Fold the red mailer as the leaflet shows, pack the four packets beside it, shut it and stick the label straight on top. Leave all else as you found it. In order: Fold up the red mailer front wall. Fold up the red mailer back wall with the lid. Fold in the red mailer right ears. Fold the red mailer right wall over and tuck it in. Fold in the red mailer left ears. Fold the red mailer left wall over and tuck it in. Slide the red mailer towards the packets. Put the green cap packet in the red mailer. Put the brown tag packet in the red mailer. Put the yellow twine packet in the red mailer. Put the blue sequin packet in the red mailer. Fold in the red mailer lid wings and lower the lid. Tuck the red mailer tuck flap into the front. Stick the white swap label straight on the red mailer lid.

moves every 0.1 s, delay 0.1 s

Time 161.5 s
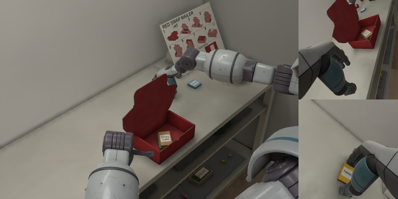C537 R516782641499600501417499556073t521510653i530604655m506604655e636716570 L474751485494600502503502400061t521482653i530402655m506401654e475714346

Rt501505500i500497500m500498499
Rt501506500m500498499
Ri500497500
R499503501t501501500i500501500m500501500
R499504501
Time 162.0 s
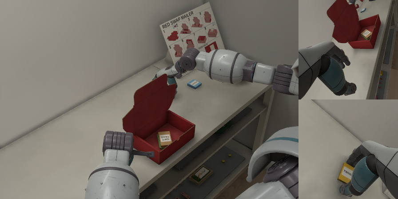C537 R516782641500600501417499556068t521513653i530601655m506601654e636716570 L474751485494600502503502400061t521482653i530402655m506401654e475714346

hold
Rt501502500
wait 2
R500503500t501504500i500497500m500497500
R500501500t501506500i500495500m500495500
hold
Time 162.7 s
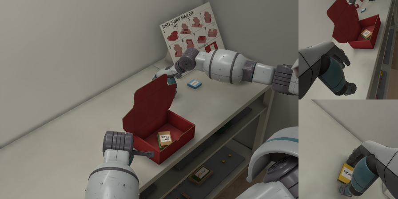C537 R516782641500600501417499555070t521512653i530602655m506602654e636716570 L474751485494600502503502400061t521482653i530402655m506401654e475714346

Ri500495500m500495500
Rt500505500i500495500m500495500
Ri500495500
Rt501500500i500494500m500495500
